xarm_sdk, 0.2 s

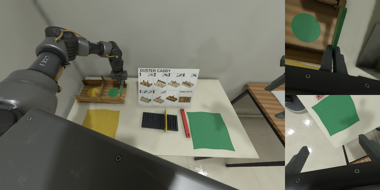R 461 -345 440, 0 0 -100, 100 -1 0, 110. L 573 366 127, 0 0 -100, 32 -95 0, 5. Head 20 55. Camera 118 25 752, 54 20 -82, 34 -94 0
right.set_servo_cartesian([460.9, -344.5, 440.0, -179.8, 0.0, 89.7])
right.set_gripper_position(850)
left.set_servo_cartesian([573.2, 366.0, 126.9, 179.9, -0.1, 18.6])
left.set_gripper_position(37)
head.move(20.1, 54.9)

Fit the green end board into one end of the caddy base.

right.set_servo_cartesian([460.9, -344.6, 440.1, -179.8, 0.0, 89.7])
left.set_servo_cartesian([573.8, 365.1, 116.7, 179.9, -0.2, 18.8])
left.set_gripper_position(0)
